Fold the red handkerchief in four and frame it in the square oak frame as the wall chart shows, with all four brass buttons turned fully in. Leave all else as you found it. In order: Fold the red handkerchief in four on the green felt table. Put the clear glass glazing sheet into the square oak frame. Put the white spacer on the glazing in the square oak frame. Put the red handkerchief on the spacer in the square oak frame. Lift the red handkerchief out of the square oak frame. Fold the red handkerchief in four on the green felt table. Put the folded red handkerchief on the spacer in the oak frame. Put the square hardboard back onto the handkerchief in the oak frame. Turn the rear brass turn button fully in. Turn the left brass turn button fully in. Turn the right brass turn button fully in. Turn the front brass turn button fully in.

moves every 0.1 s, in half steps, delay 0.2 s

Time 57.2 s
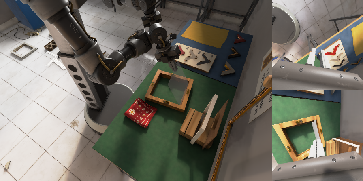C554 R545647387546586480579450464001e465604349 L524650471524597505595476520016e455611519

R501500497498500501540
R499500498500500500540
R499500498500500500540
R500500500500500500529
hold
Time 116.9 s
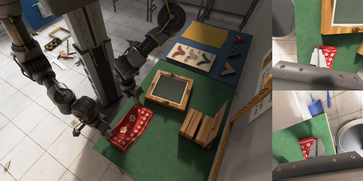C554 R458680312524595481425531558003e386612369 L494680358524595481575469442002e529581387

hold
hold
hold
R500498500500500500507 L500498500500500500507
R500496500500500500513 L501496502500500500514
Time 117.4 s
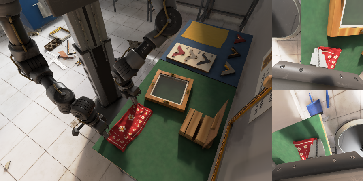C554 R456683314524595481425531558003e384612370 L492683360524595481575469442002e527584390

hold
R501492502 L500492500
R501476502 L500470500
R500462500500502500500 L505446504
R502462499502508499500 L526440518500496500500
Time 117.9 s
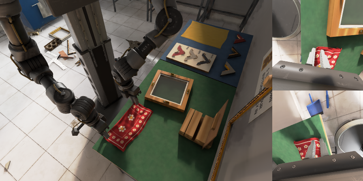C554 R456681314524595481425531558016e384612370 L492681360524595481575469442016e529584390

R504472500504514500506 L547448531500494500500e554476498
R507480496509526500500 L569456547501490502500e568454490
R511482494511536499509 L582460555504490503500e576436484
R511484492513548500500 L593460561504488503500e582426487
R513486491516556500504 L591462562504488503500e583440507
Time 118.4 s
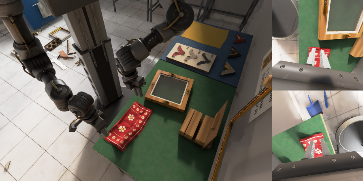C554 R457674314523596482434529569025e391613376 L502668367524595482578470445016e543575388

R513486491518560499500 L592460564504486503500e589452529
R512490493518560499504 L590462565504488503500e591462546
R514492492515556499500 L589460563504488503500e591460555
R512494493515552499503 L588462561504488503500e590458565
R511494492515550499500 L587460560504488503500e588454573
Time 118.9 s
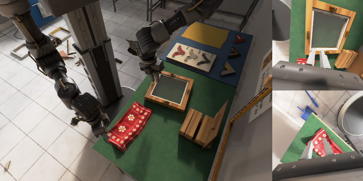C554 R460670312516598487475517595033e402614377 L524658383523596486584473453016e566563396

R512494493515550499504 L581464556501488502500e581456577
R512492493513550500500 L552476538
R511492494515550499504
R512492493515550499500
R514494492515550499504
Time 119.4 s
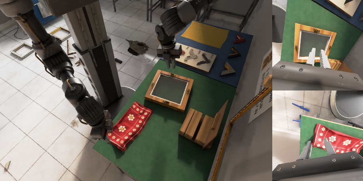C554 R464669310512599493520504598044e410614375 L542650396522597489588476460016e581554410

R512494493516550500500
R513494495513548500500
R510494497509530500500
hold
hold
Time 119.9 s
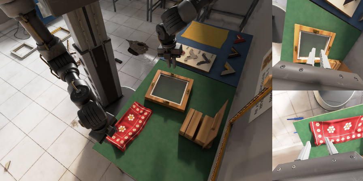C554 R467667308512599501559492580048e417613372 L542650395522597490588475460016e581554410

hold
hold
hold
R498500501 L501500502
hold
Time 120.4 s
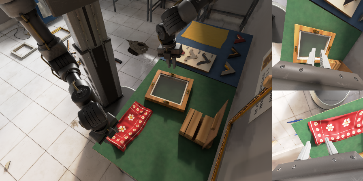C554 R467667308512599502560491579048e417613372 L542650395522597490588475460016e581554410

hold
hold
R495500503496484500497 L482506487501502502500
R489500506492466502495 L463514474501504502500
R486502508490456503500 L452518467500506500500
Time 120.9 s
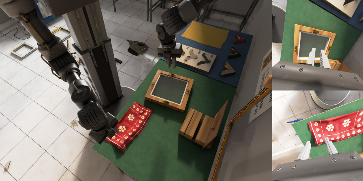C554 R467667308512599501557492582048e417613372 L541650395522597490588476460016e580555409

R487502505491456500495 L451516468500506500503
R488502507491458500500 L452516467500506500500
R490500507491458500500 L452516467500506500500
R490500507490456503500 L453516469500506500500e455516459
R489500506490456503496 L453516469501506502500e455512463
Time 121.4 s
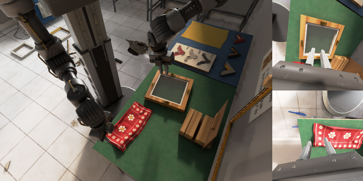C554 R463667310511599497523500597041e412614375 L529655386521597489586476455019e569561399

R488502507491458500500 L453516469501506502500
R488502507491456500497 L452516467500506500500
R489500508489452501500 L453516469500506500500
R487500509489446501500 L454516470500506500503
R485504510489442501500 L453516469500506500500
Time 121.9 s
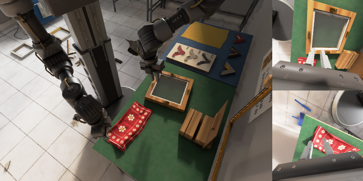C554 R461668312511599493483509598034e407614377 L517659378520597488584477451019e558564391

R485504510488440502496 L451518468501508502500
R485506510489444504500 L452516467
R488506507491450505497 L453516469498506501500
R489508506495458503500 L453516469498506501500e454508477
R490510507497466504500 L453516469500506500500
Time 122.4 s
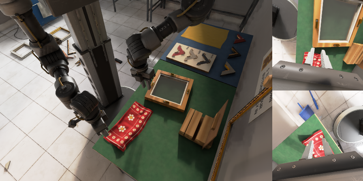C554 R457669314513599490438516577027e403614379 L505663370519597488581478446022e547568385

R493512508497474504500 L453516469501506502503
R493514504498480505500 L453520469501506502500
R495520503504488507500 L458528473503506505500
R498524501507494508497 L466536480506504511500
R498532501507498510497 L481544490509502513500
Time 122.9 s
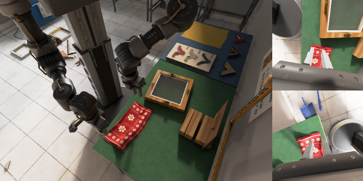C554 R455672316511599491422514561027e401614378 L493669362517598488578480441025e535571381

R498536501505500509497 L492548498510502515500e505532527
R499536503503500505500 L496548502508502511500
R498532501502500504500 L500544504504500507500
R501530502 L499538503
R500526500500500500495 L500532500498500501493
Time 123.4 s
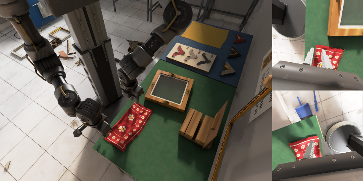C554 R455681316505600496421507561024e399614371 L490680361507600495579492439025e533578386

R504516498499500498500 L502520499499500498500
R504506495498500496494 L505506497498500496487
R506502494497500495500 L509504495495500496500
R505502497497500495495 L511504494495500496495
R507502496496500493500 L511504494497498495500
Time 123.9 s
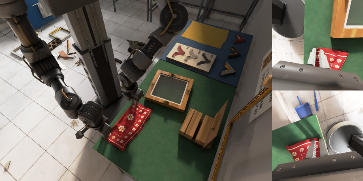C554 R455684315507600494421509560013e397614368 L491684361508599494579490439013e532580387

R507502496496500493495 L509504495497498495500
R508502493497500495500 L511504494
R506504494 L511504494
L511506494
hold
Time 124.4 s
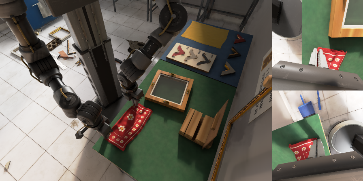C554 R457684314511599492421514560002e396614368 L492684360511599492579487440007e532580387

R504504498
L509504495499500498500
hold
R504502498
R502502499 L505502497
R500500500 L504502500
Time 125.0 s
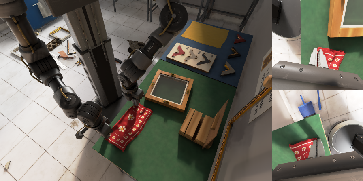C554 R457684314511599492421514560002e396614368 L492684360510599492579487440007e532580387

R498498501 L503500501500500500495
R504486498497502499500 L504488500
R510466493495504498500 L511466494497502499500
R515450490495504498500 L512450489495504498500
R517446489494504497500 L514444488
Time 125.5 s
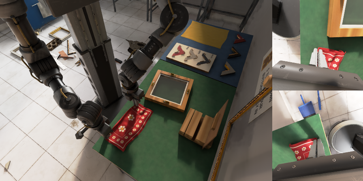C554 R457682314511599491422515561002e395614369 L493683359511599492579486440002e534578386

R518446490494506497500 L512446489497504499500e525464484
R513448491494506497500 L510448493497504499500
R508446493494506497500 L504448495497504499500
R503446496494504497500 L503446496496502500500
R500446500494504497500 L500446500496502500500
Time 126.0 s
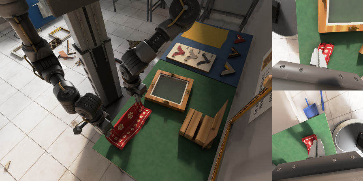C554 R461669311514598485425520563002e399614372 L496669357511599487576484438002e540570383

R497448504494506497500 L497446504497504499500
R494450506494506497500 L494450506497504499500e503466480
R492454507495506496500 L489454506497504499500e496456472
R484468513496504497500 L483468511e487464473
R472490520497502499500 L473490522e478492485
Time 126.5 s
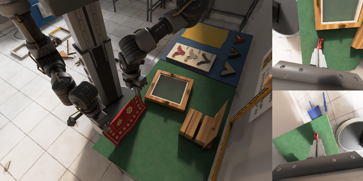C554 R461657312515597479428525565002e400614377 L496657357511598484575482436002e543565381

R474504519 L473506522500500500500e477510495
R485506510
hold
hold
hold
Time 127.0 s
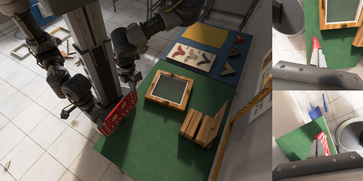C554 R456653315517596477430528566002e397613384 L490653361511598483574481436002e539562377

hold
hold
L498498501
hold
hold
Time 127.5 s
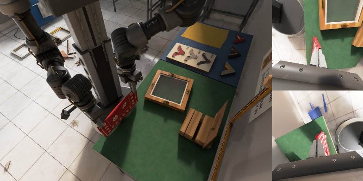C554 R456653315516596477430528566002e398613384 L491653361511598483574481436002e539562377

hold
hold
hold
hold
hold
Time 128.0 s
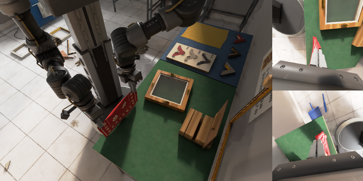C554 R456653315516596477430528566002e398613384 L491653361511598483574481436002e539562377

hold
R502510499 L500510500
R504520498 L504520498
R506526494501500502500 L507526496501500502500
R510524493 L510524493502500504500
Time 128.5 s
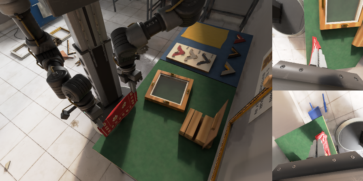C554 R456655315516596477430527566002e395613381 L491655361511598483574481436002e539563378

R518518488504500503500 L518520488502500504500
R526512481504500503500 L524512482502502504500
R533508477502500504500 L532508476503500505500
R535510472502500504500 L538510473503500505500
R537514471505500504500 L538514470503500505500
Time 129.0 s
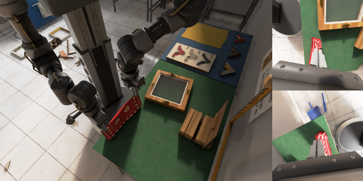C554 R460660312514597479429524566002e397614373 L495659358508598485574484435002e544564381

R539518472505498504500 L537518471502500504500
R536524474505496504500 L536524474502498504500
R532530476505496504500 L532530476500496504500e509504509
R531534477505496504500 L531534477e504506507
R529536478505494504500 L529538478499498503500
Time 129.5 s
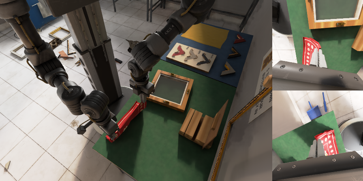C554 R469665305510598483427519566002e406613361 L504664350505599487575488435002e548564383

R527540478506494503500 L530540479499496503500
R528540480506494503500 L530542479499496503500
R527540478505494504500 L528542480499496503500
R525540479505494504500 L524542482500498504500
R524540482506496503500 L522538481500498504500
